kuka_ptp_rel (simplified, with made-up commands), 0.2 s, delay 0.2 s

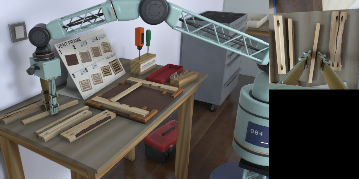R joints 51 63 45 0 73 -40, 698 -823 27, 0 0 -100, -20 -98 0, 28. Torso joints 23. Camera 1458 133 627, -77 -50 -40, -54 84 -1

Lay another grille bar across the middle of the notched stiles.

GRIP(0.0)
